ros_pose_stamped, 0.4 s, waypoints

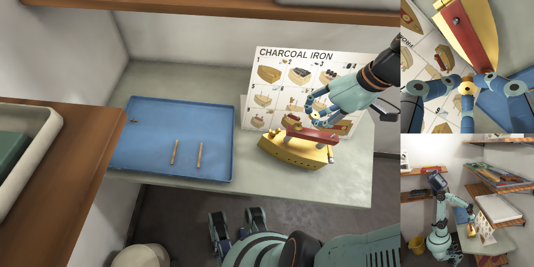R 310 -161 200, 17 10 -98, -18 98 7, 21, tips 0 -18 146, 16 9 146, -16 10 146. Base. Head -7 59. Camera 48 202 597, 51 -6 -86, -11 -99 0
pose: {position: {x: 0.3099, y: -0.1611, z: 0.1996}, orientation: {x: -0.085, y: 0.991, z: 0.041, w: 0.091}}
gripper: {position: 0.0209}
thumb: {thumb_x: 0.0000, thumb_y: -0.0180, thumb_z: 0.1462}
index: {index_x: 0.0161, index_y: 0.0088, index_z: 0.1459}
middle: {middle_x: -0.0162, middle_y: 0.0100, middle_z: 0.1461}
base: {forward: 0.0000, left: 0.0000, turn_left: 0.000}
head: {pan: -0.114, tilt: 1.029}

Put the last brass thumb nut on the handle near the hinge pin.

pose: {position: {x: 0.2649, y: -0.2192, z: 0.1967}, orientation: {x: -0.095, y: 0.993, z: 0.035, w: 0.061}}
gripper: {position: 0.0063}
thumb: {thumb_x: 0.0000, thumb_y: -0.0110, thumb_z: 0.1430}
index: {index_x: 0.0066, index_y: 0.0048, index_z: 0.1414}
middle: {middle_x: -0.0057, middle_y: 0.0042, middle_z: 0.1411}
